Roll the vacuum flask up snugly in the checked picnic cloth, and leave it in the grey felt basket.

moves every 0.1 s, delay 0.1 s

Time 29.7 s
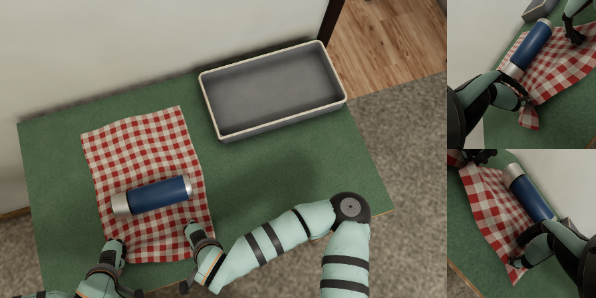C571 R484759277501600498456502590031t512513605i518557606m504557605e564708283 L442750267500600501511501401000t515463603i518451604m503463604e376683221

R502505497501500500500m500495500
R502505497501500501500t501505500i500498500m500499500
R502505497501500501500t501511499i500494499m500497499
Rt502518497i500489497m500495498
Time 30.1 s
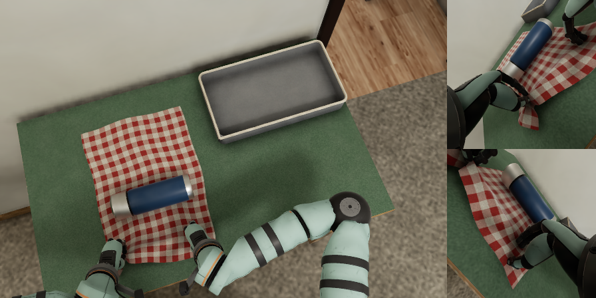C571 R484759277499600500456499590029t512514605i518556605m504554605e565709283 L442750267500600501511501401000t515463603i518451604m503463604e376683221

Rt502520496i499488497m500493498
Rt502517496
R500503500501500500500t501511497i500494498m500495499
R501502499t500506499i500496499m500496500
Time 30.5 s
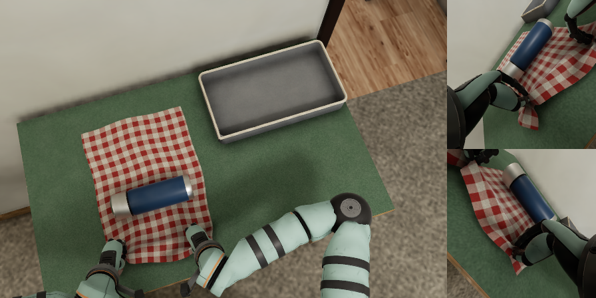C571 R485759276499600501456499590002t514532601i517544602m504547603e565709283 L442750267500600501511501401000t515463603i518451604m503463604e376683221

Rt500506499i500495499
Rt500507499m500497500
Rt500508498i500493498m500496499
Rm500495499
Rt500509497i500492497
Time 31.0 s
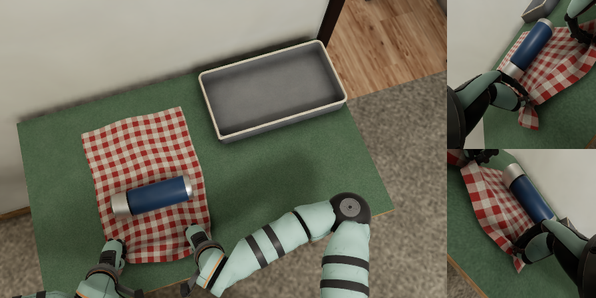C571 R485759276499600502456498590000t514532602i517543604m503544604e565709283 L442750267500600501511501401000t515463603i518451604m503463604e376683221

Ri499492497m500495499
Rt500510497i499491497m500495499
hold
Rt501511496m501494498
Rt501512496i499491496
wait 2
Ri500490496
hold
R501501498
R501496498m500494498
R500488500t500513495
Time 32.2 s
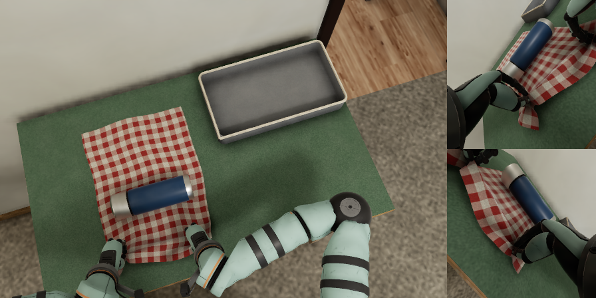C571 R485759276499600501456499590000t514531603i517543604m504544605e565709283 L442750267500600501511501401000t515463603i518451604m503463604e376683221

R499481504
R498480507i499490496m500494497
R498483508
R499489506t501514495
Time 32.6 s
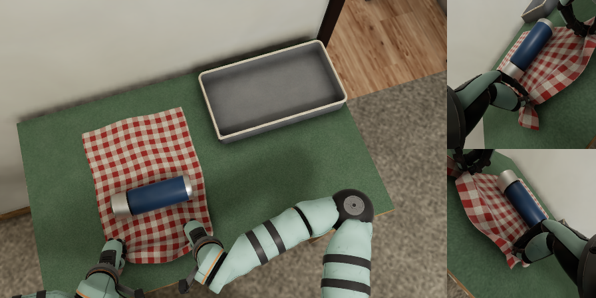C571 R484752279499600501456499590000t514531603i516543605m504542605e565703283 L442750267500600501511501401000t515463603i518451604m503463604e376683221

R499494502i501489496
Rm500494498
Rt501515494m500494497
R501499499
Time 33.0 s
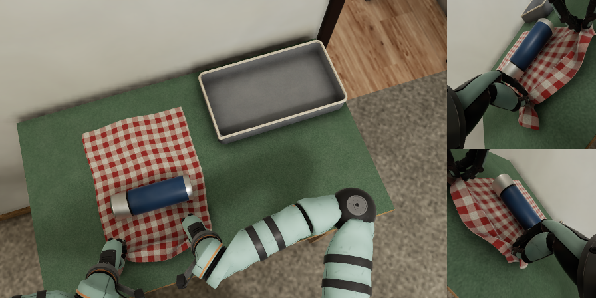C571 R484750280500600501456499590000t515531604i521541605m504540604e565702283 L442750267500600501511501401000t515463603i518451604m503463604e376683221

Rt500515494m500496498
hold
hold
R499494502 L499493503
R498488507 L498488509
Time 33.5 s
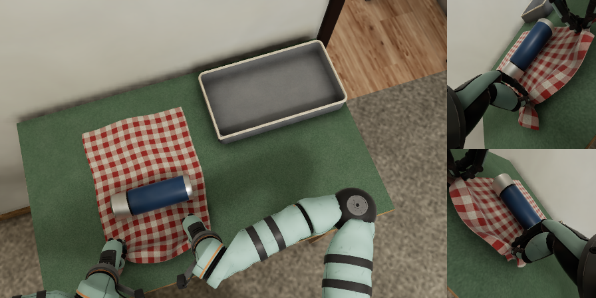C571 R484750280500600501456499590000t515531603i521541605m504539604e565702283 L442750267500600501511501401000t515463603i518451604m503463604e376683220

R496481515499500499500 L496482516499500500500
R494476522498500499500 L494477523498500500500
R492478527496500498500 L493478529496500500500
R491482531494500498500 L492482532493500499500
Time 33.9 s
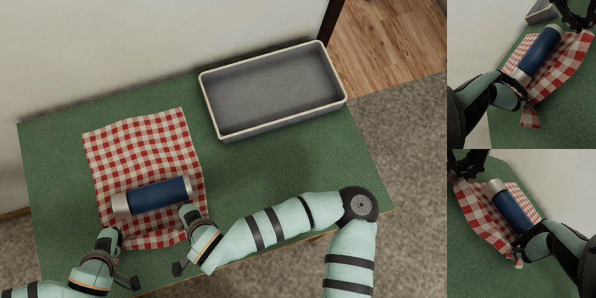C571 R481742288501600498456502590000t515531603i521541605m504539604e564697283 L439742276500600499511499401000t515463603i518451604m503463604e377679220

R490488534492500497500 L490488534492500499500
R490494535491500496500 L490494536491500499500
R490500535490500495500 L490500536489500499500
R489504536489500494500i495491496 L490504536487500499500
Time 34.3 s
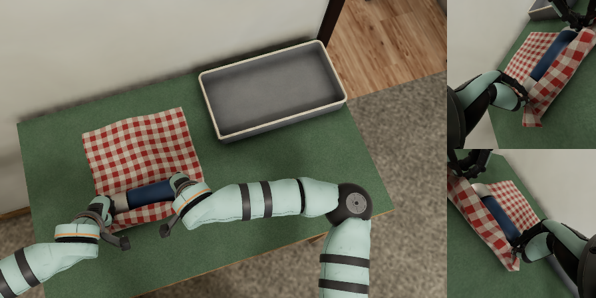C571 R477738303507599485456517588000t515531603i521541605m504539604e558696285 L435738291502599484511484402000t515463603i518451604m503464604e382679226

R489508535487500493500 L490507536484500499500
R490510533486500493500 L491510534483500498500
R493509525488500494500i499489495 L493509525487500498500
R496506515492500496500 L496506515491500500500
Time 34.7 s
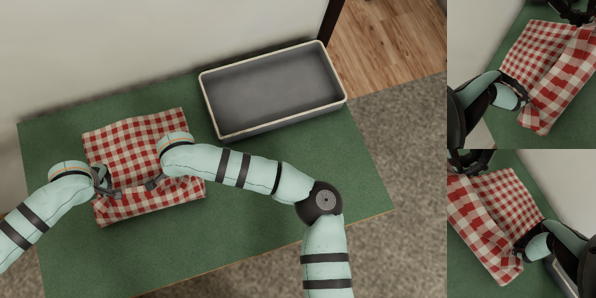C571 R473742318517592464459540582000t513531603i516542605m504539604e542698285 L431742306505592460509460409000t515463603i518452604m503464604e394685238

R499502505497500498500 L499503506
R501500500 L500500500
R500499498
hold
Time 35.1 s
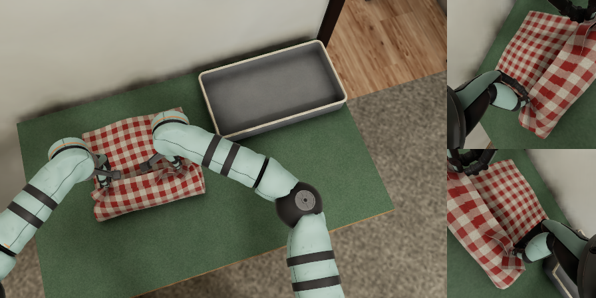C571 R472743321520589459460545580000t513531603i514542605m504539604e538698285 L430743309504589455510455411000t515463603i518452604m503464604e397686240

hold
R501499499
hold
hold
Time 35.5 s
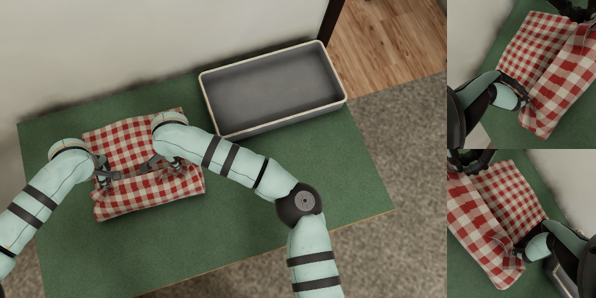C571 R472743321520589460461545580000t513531603i514542605m504539604e538698285 L430743309504589455510455411000t515463603i518452604m503464604e397686240

hold
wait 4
R500498499t501510497i502492497m500501500 Lt499493498i500504500m501499500
R500497499t500490503i503510503m499520505 L500497499t498514504i500486504m499480505
R501497500t500467502i502536502m499541504 L500497500t498539503i500466502m497456503
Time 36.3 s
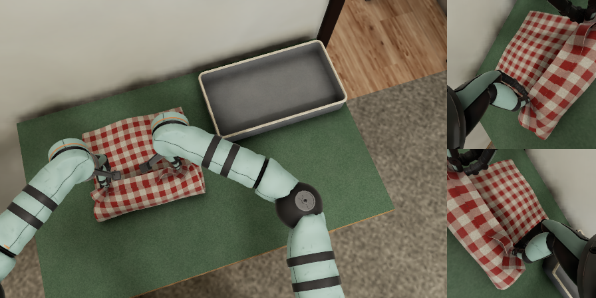C571 R472743321520589460461545580000t513531603i515542605m504540604e538698285 L430743309504589455510455411000t515463603i518451605m503462605e397686240

R501497500t500459499i502545499m499543501 L500497500t498546501i500462499m500451500
R500497500 L500497500t499535496i500473496
Ri501519496m500516497 Lt500517496
R501497499 L501497499m501495498
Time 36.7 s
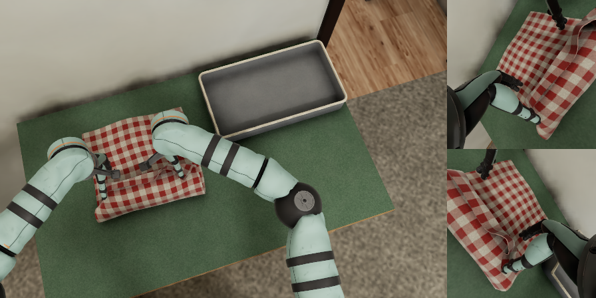C571 R472743322520589460460545580079t513493604i518585606m503584607e538698285 L429742309504589455510455411081t513507604i518413605m503413606e397686241

R501496499m500504499 L501496499
R501493498503501501500 L501494499503499500500
R500491496506501503500 L501492497507499500500
R501490494508500504500 L502490495509500501500
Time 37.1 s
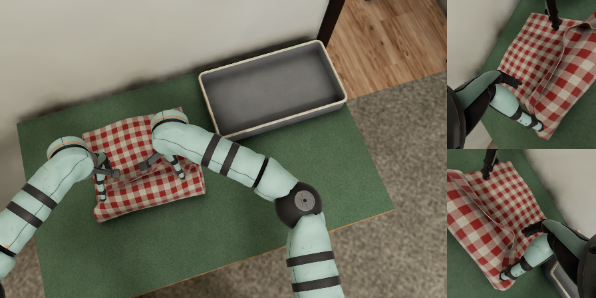C571 R472741321519591462461542582081t513490603i518589604m503589606e540697285 L430741309505591458510458410081t513510603i518414605m503410605e395685239

R502490493510501505500 L502489494511499501500t500501500
R502492492510501505500 L503491493512499501500
R502494490510501505500 L504494491512499502500
R502496489512501506500 L504496489513499502500
